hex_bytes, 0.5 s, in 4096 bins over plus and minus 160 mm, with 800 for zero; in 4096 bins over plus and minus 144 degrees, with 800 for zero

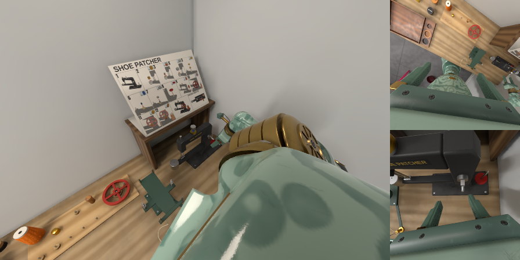R 116 518 485, -40 88 27, 56 0 83, 62. L -336 83 66, 0 100 0, 50 0 87, 110. Base. Head -60 42. Camera 1450, 0 67 74, 100 0 0

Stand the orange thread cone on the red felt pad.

92A4706028188177DF700800800800800800800000800800800800800
